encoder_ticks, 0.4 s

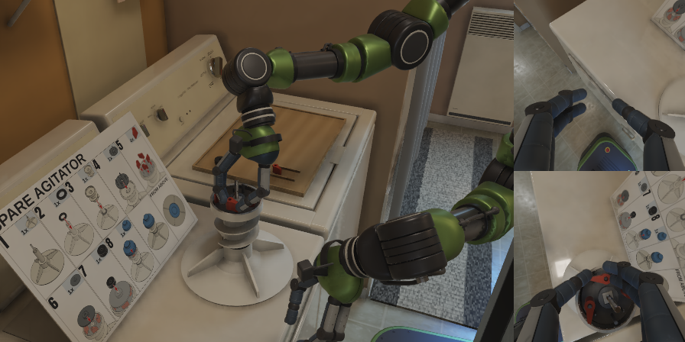R joints -41 49 45 38 -93 48, 572 316 203, 28 39 -88, 95 -28 17, 19, tips 0 -19 145, 12 13 145, -12 21 147. L joints 57 -5 113 47 -93 69, 400 520 137, 39 31 -87, 62 -79 0, 36, tips 0 27 146, 12 -26 147, -12 -26 147. Torso joints 812. Base. Camera 341 1038 776, 21 -80 -56, -97 -26 1
1584,2610,2560,2485,995,2589,19,0,-19,145,12,13,145,-12,21,147,2694,1987,3336,2585,989,2836,36,0,27,146,12,-26,147,-12,-26,147,812,0,0,2048

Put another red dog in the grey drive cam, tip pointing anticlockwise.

1584,2613,2542,2485,1002,2576,4,0,-12,143,12,13,144,-12,9,143,2694,1987,3336,2585,989,2836,36,0,28,146,12,-26,146,-12,-26,146,812,0,0,2048
